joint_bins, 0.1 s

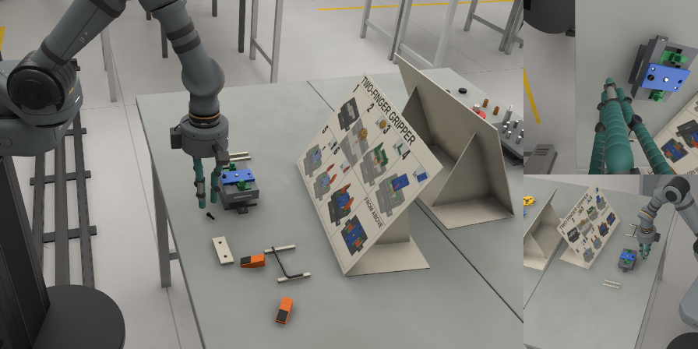R joints 44 -45 33 123 -8 28 -166, 489 -105 50, 1 -1 -100, 32 95 0, 22. Torso joints 791. Base. Camera 571 -1046 777, 4 82 -57, 100 -1 6

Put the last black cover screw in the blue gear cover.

128 128 129 127 129 128 123 43 128 128 128 128
